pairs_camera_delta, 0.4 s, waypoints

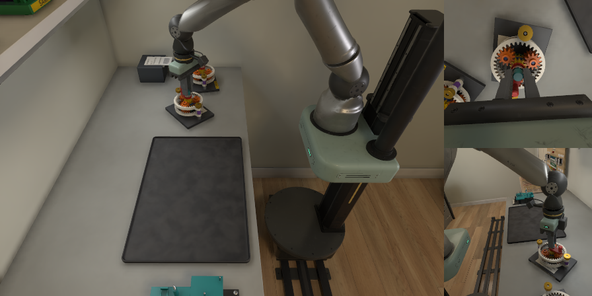R -125 -210 996, 0 71 71, -57 58 -58, 17. Base. Camera 662, 1 -71 -71

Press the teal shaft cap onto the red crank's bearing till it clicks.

rotation rx=+0.0 ry=+0.0 rz=+0.1 grip=+10 | base forward=+0 left=+0 turn_left=+0.0
